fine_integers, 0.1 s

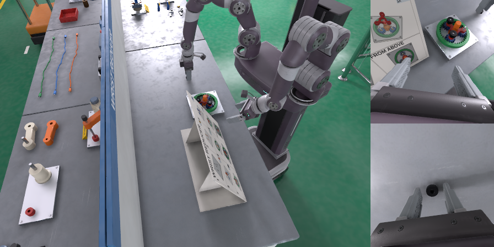R 297 -392 26, 0 -1 -100, 39 92 -1, 46. L 315 49 113, 33 -62 -71, -88 -47 0, 90. Base. Camera 872 593 974, -30 -56 -77, -85 52 -4
29669,-39231,2594,6303,30732,-124,4631,31530,4873,11332,22222,-13256,9157,9012,0,0,0

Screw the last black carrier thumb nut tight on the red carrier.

29681,-39240,1923,6292,30702,-126,4631,31507,4856,11337,22221,-13259,9155,9012,-1,11,3
